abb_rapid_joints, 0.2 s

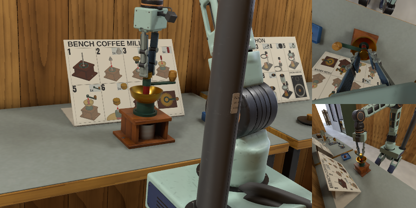R joints -14 19 -24 92 8 70 137, 512 -41 226, 0 1 -100, -52 86 0, 29. Torso joints 247. Base. Camera -557 526 506, 83 -47 -31, -47 -88 7
MoveAbsJ [-14.0,19.0,-24.1,92.3,8.5,70.3,137.1], vmax, fine, tool0;
g_MoveTo 28.5;
Set_torso [247.4];
Set_base [0.0,0.0,0.0];

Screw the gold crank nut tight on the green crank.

MoveAbsJ [-14.2,18.9,-24.3,92.2,8.5,70.6,138.2], vmax, fine, tool0;
g_MoveTo 20.6;
Set_base [0.1,0.2,0.0];
